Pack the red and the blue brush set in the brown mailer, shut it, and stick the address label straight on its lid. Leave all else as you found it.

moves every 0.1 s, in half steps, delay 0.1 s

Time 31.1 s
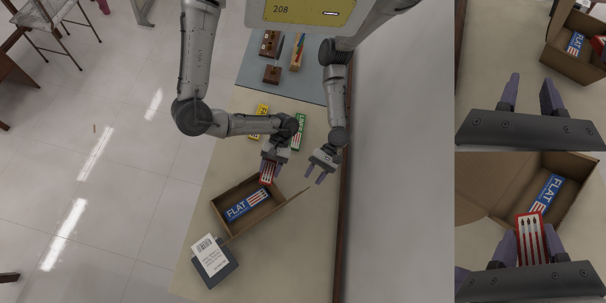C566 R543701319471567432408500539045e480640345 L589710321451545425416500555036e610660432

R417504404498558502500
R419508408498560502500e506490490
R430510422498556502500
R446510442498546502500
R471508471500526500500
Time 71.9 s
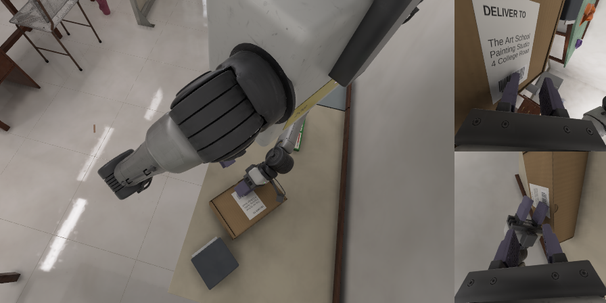C566 R512695329555534424480594528040e444646303 L522709308432557455450418471035e584662402

hold
R498498502500500500520 L504490504500500500525
R496496504 L512470510
R494492508 L520448515e515494528
R492488510 L529430519e521490533
R490486512 L533420523e521488537
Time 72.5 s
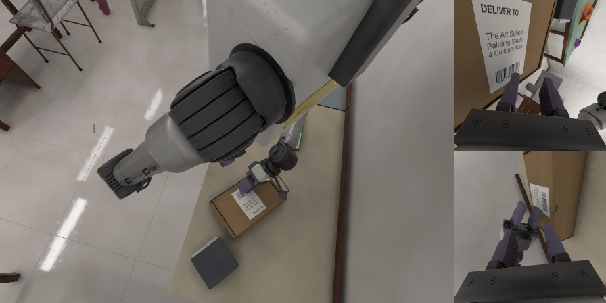C566 R511694330555534424480594528054e443645304 L525701311432558455450418471041e587661408

R490488512 L533418523
R492490512 L531426521
R494490510 L525438517
R496492506 L516460512
L506482504
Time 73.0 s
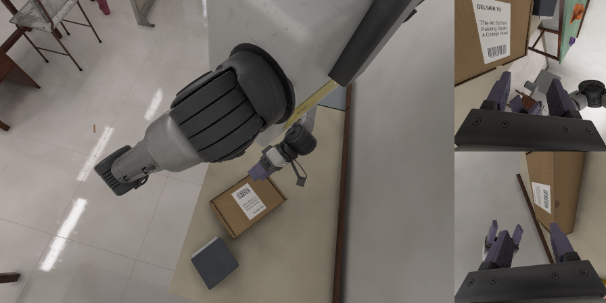C566 R509690333555534424480594528060e441644305 L533681317432558455450418471060e591658415

hold
hold
hold
hold
hold
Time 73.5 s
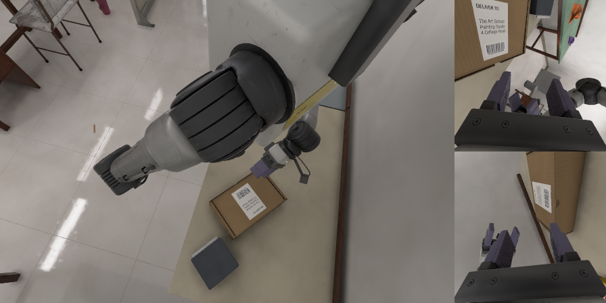C566 R509690333555534424480594528060e441644305 L534680316432557455450418471060e591658415

hold
hold
hold
hold
hold
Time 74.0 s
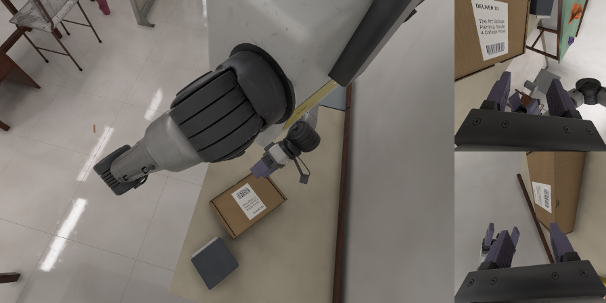C566 R509690333555534424480594528060e441644305 L534680316432557455450418471060e591658415

done
